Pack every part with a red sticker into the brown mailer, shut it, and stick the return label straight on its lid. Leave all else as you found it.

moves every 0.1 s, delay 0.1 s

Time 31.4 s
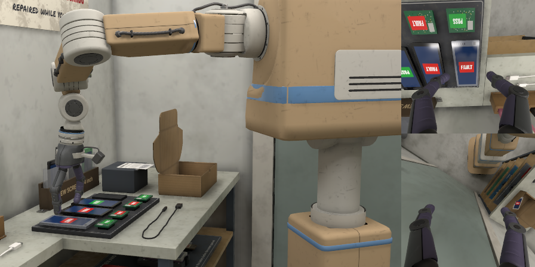C508 R613482627499600500404499473126t500426646i500574647e652419587 L417584536490599503474500404072t500544646i500456647e442488490

hold
L503498501
hold
hold
hold
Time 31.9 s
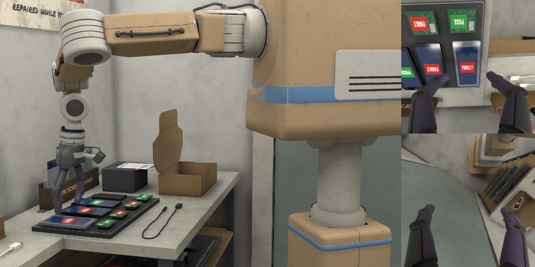C508 R613482627499600500404499473126t500426646i500574647e652419587 L417583536490599503474500404072t500544646i500456647e442488491

L501506500
L501514500500501500500
L501516500
L501515500
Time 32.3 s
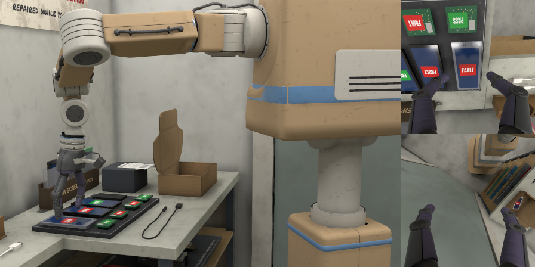C508 R613482627499600500404499473126t500426646i500574647e652419587 L417587537490599503473500404072t500544646i500456647e441488492

L502513500
L502511499
L501506499
hold
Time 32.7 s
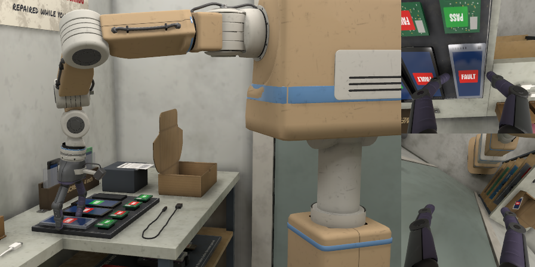C508 R613482627499600500404499473126t500426646i500574647e652419587 L417594537490599503473500404071t500544646i500456646e440488496

hold
hold
Lt500489500i500511500
Lt500496500i500506500
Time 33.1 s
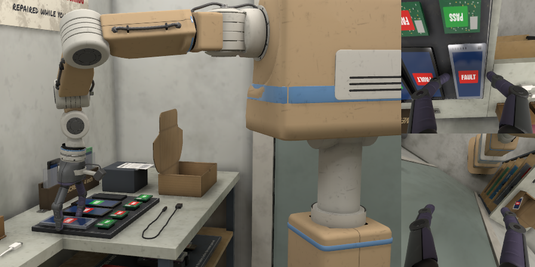C508 R613482627499600500404499473126t500426646i500574647e652419587 L417594537490599503473500404072t500544646i500456646e440488496

Lt500492499i500514499
Lt500488498i500523497
Lt500487498i500524496
Lt500487498i500522496
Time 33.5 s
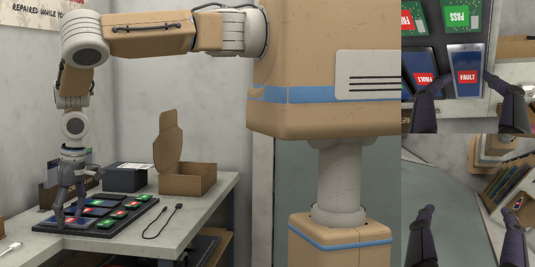C508 R613482627499600500404499473126t500426646i500574647e651419587 L417594537490599503473501404055t500535646i500463646e440488496

Lt500487498i500522496
Lt500487497
L501493498
L501482498
L504472502500501500500
L509469505500503500500
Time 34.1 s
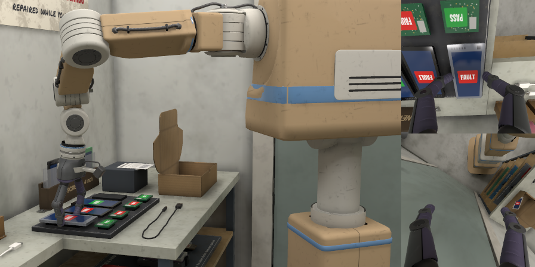C508 R613482627499600500404499473126t500426646i500574647e652419587 L417591537490599503473500404054t500535646i500464646e440488494

L518474514500507500500i500520496
L529485525500512500500
L538492533500516500500
L542495536499518500500
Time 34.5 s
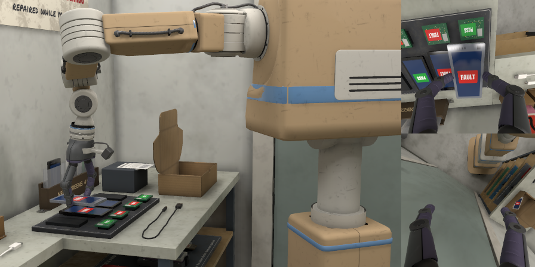C508 R613482627499600500404499473126t500426646i500574647e652419587 L424581543490599504463500407054t500535646i500464646e441487493

L543495537500518500500
L543495536500518499500
L543495536500519499500
L543495537500519500500e497496549
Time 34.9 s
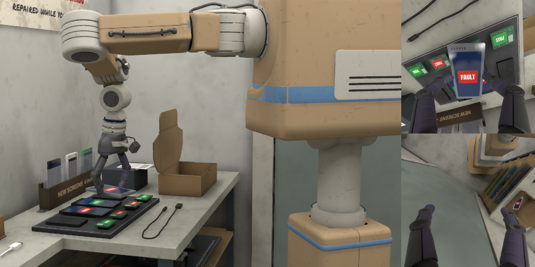C508 R613482627499600500404499473126t500426646i500574647e652419587 L441580559491599506440500420054t500535646i500464646e437487508

L543495537500518500500e501494552
L542495536500518499500
L542495536500517499500
L541495538501517500500
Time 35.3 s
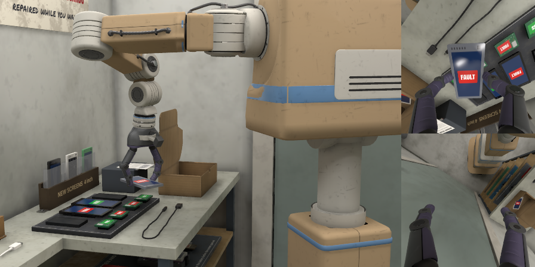C508 R613482627499600500404499473126t500426646i500574647e652419587 L457578573493599508423499437054t500535646i500464646e438485530

L538496541501516500500
L533497544500513499500
L528497547500510499500e526497546
L523497549501508500500e528497541
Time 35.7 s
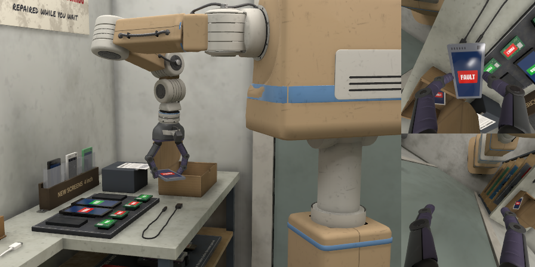C508 R613482627499600500404499473126t500426646i500574647e652419587 L475577593496599509409500459054t500535646i500464646e446485552

L519497551501507500500e531498539
L518498551501506500500
L517498550501505500500
L515498547501505500500
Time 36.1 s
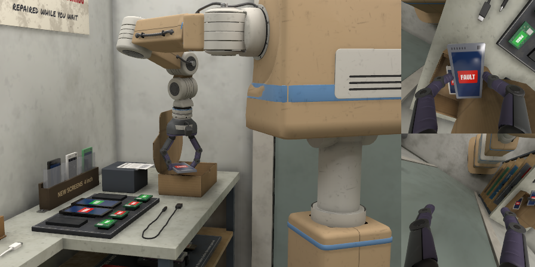C508 R613482627499600500404499473126t500426646i500574647e652419587 L482577613497600509405500469054t500535646i500464646e459484569

L510498540501504501500
L501499529501502501500
L497499518501501500500
L497498507
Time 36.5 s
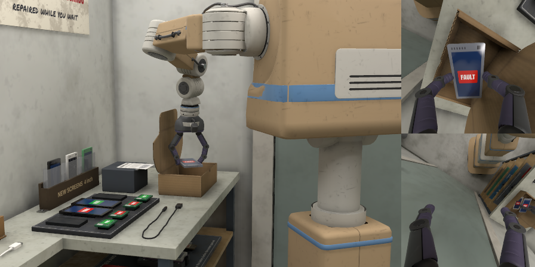C508 R613482628499600500404499473126t500426646i500574647e652419587 L488577633497600510403500475054t500535646i500464646e473485580

hold
hold
hold
hold
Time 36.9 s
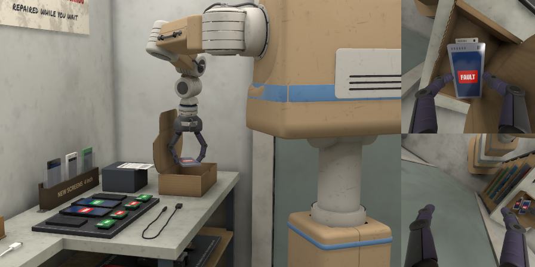C508 R613482627499600500404499473126t500426646i500574647e652419587 L487577636498599510403500475054t500535646i500464646e475486581

hold
L499500497
hold
hold
hold
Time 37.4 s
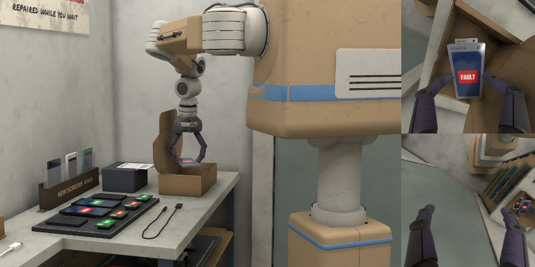C508 R613482627499600500404499473126t500426646i500574647e652419587 L486577635498599510403500475054t500535646i500464646e474486580

L502507498
L504517499
L503524499
L501526499
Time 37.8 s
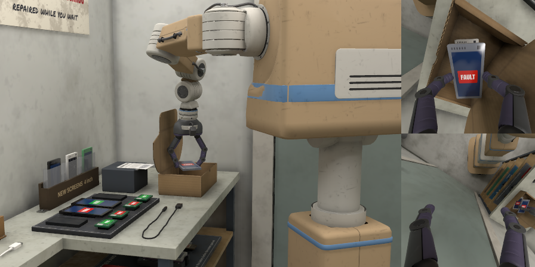C508 R613482627499600500404499473126t500426646i500574647e652419587 L487580635498599510403500475054t500535646i500464646e475488581

L500524498
L501520498
L500514499
L500511498
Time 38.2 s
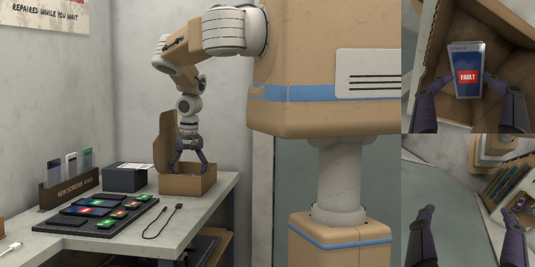C508 R613482627499600500404499473126t500426646i500574647e652419587 L487592635498599510403500475054t500535646i500464646e479496582

L501505498
hold
hold
hold
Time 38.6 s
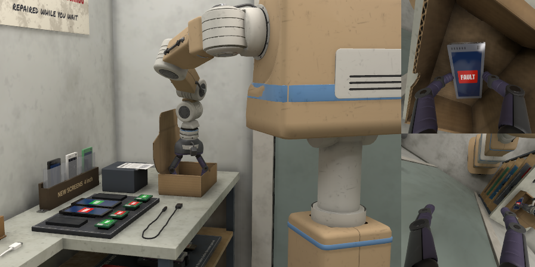C508 R613482627499600500404499473126t500426646i500574647e652419587 L487595635498599510403500475054t500535646i500464646e480498582

hold
Lt500491499i500515498
Lt500497500i500505500
Lt500501500i500499500
Lt500503500i500497500
Lt500505500i500495500
Lt500506500i500495500
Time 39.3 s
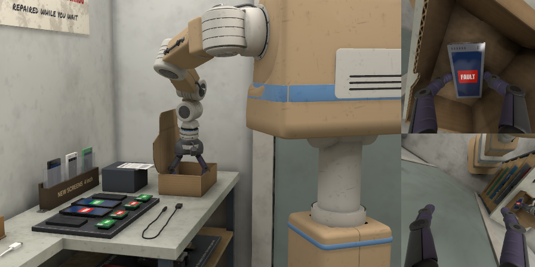C508 R613482627499600500404499473126t500426646i500574647e652419587 L487595635498599510403500475059t500537646i500462647e480498582

Lt500504500i500497500
Lt500501500i500499500
L500497499
L500488499
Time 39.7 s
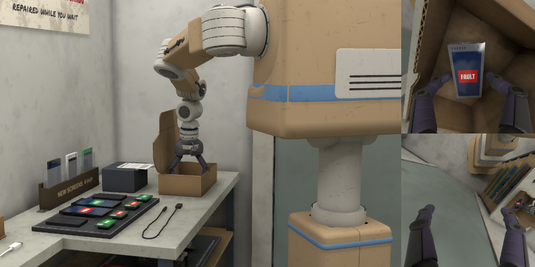C508 R613482627499600500404499473126t500426646i500574647e652419587 L487595635498599510403500475067t500542646i500458647e480498582

L501478498
L501475498
L500477498
L500485498
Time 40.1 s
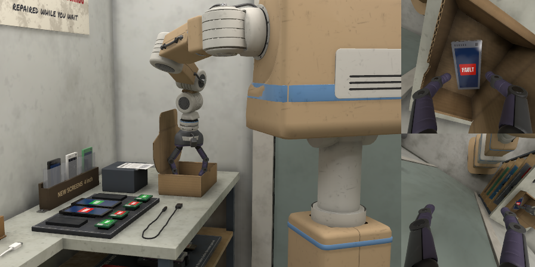C508 R613482627499600500404499473126t500426646i500574647e652419587 L487588635498599511403500475067t500542646i500458647e477493581

hold
hold
hold
L501487497t500498500i500503500
L501477491500499501500t500493499i500509499e493483499
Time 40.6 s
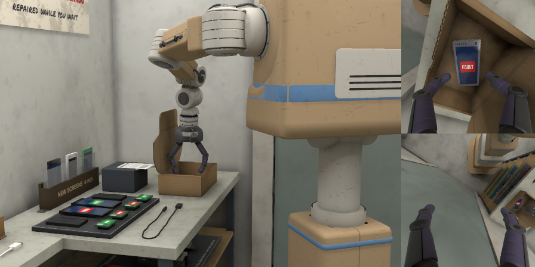C508 R613482627499600500404499473126t500426646i500574647e652419587 L487585635498599510403500475067t500542646i500458647e476491581

L502480475500494501500t500498500i500503500
L502489458500490500500t500492499i500511499
L502495448500488500500t500501500i500498500
L503499443500486500500
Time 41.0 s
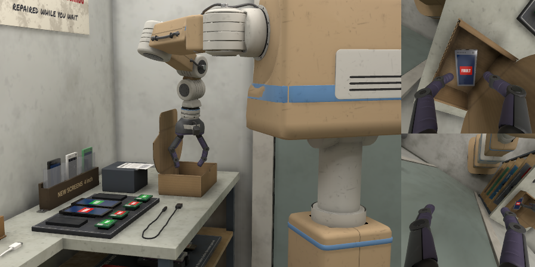C508 R613482627499600500404499473126t500426646i500574647e652419587 L488578626496599511405500468056t500537646i500464646e467486576

L503501443500486500500e477502479
L503501443500486501500e482496483
L501501443500485501500e485493485
L496501444500484500500e483502480
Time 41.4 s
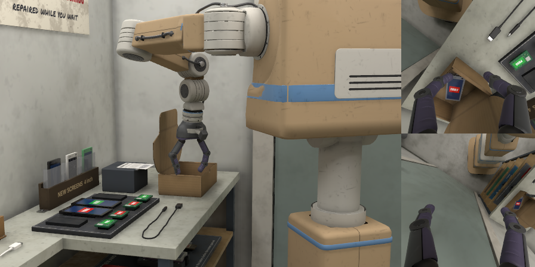C508 R613482627499600500404499473126t500426646i500574647e652419587 L489578602493599511414499450059t500538646i500462646e456485566

L486502446500483500500e479509472
L476503451500483501500e476509466
L467503458500483501500e476504459
L460503465500484501500e476501451
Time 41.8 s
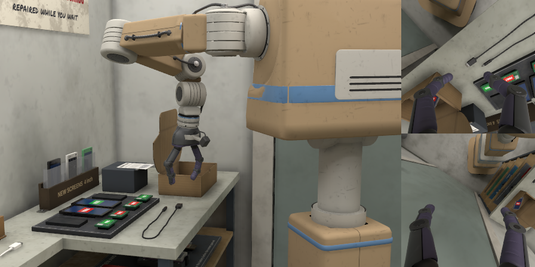C508 R613482627499600500404499473126t500426646i500574647e652419587 L483579580489599510429499430060t500538646i500462646e447487554

L455503468500484501500e479500444
L454503471500484501500e484500443
L453503471500484501500e489500442
L454503472501484501500e495498446
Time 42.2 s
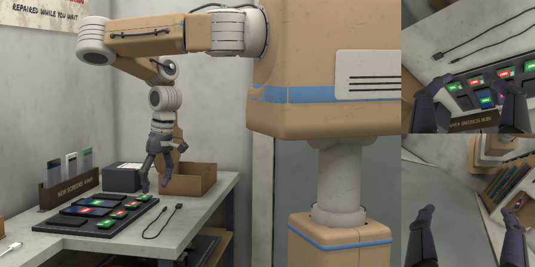C508 R613482627499600500404499473126t500426646i500574647e652419587 L464581566487599508448499415060t500538646i500462646e438488530

L457503473501485501500e500499452
L463502474501486502500
L482500478501490502500
L501498483500495501500
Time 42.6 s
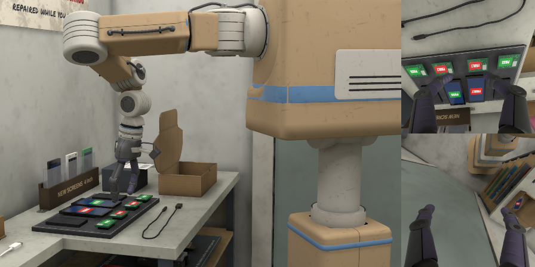C508 R613482627499600500404499473126t500426646i500574647e652419587 L447583555485599506466500406060t500538646i500462646e437487508

L507497490500498500500
hold
hold
hold
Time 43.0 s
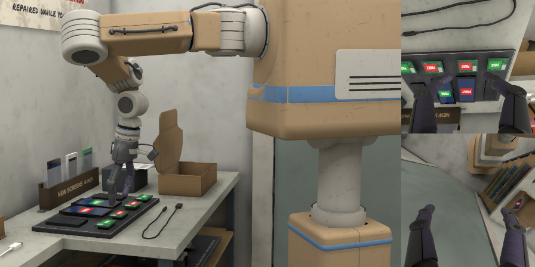C508 R613482627499600500404499473126t500426646i500574647e652419587 L446583549484599505473500404060t500538646i500462646e438487503

hold
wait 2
L502498500
hold
hold
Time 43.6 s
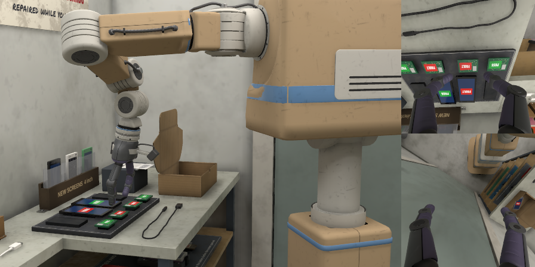C508 R613482627499600500404499473126t500426646i500574647e652419587 L446583549484599505473500404060t500538646i500462646e438487504

hold
L501506499
L501514499
L501517499
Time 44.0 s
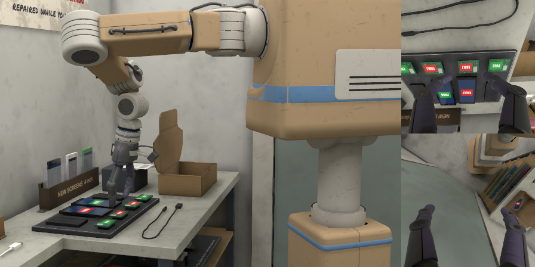C508 R613482627499600500404499473126t500426646i500574647e652419587 L446584549484599505473500404060t500538646i500462646e438488504

L501515500500500501500
L501513499
L502511498
L501506498
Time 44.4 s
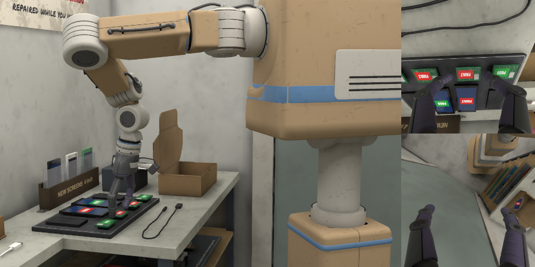C508 R613482627499600500404499473126t500426646i500574647e652419587 L446592549483598504473500404060t500538646i500462646e438489508

hold
hold
Lt500495500i500505500
hold
hold
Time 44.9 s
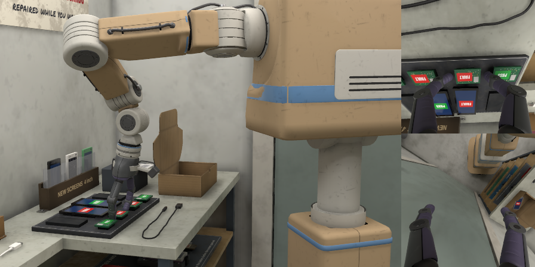C508 R613482627499600500404499473126t500426646i500574647e652419587 L446593549483598505473500404058t500537646i500463646e438490509

Lt500496500i500505500
Lt500496500i500505500
Lt500496500
Lt500499500
Lt500495499i500509498
Lt500490498i500516497
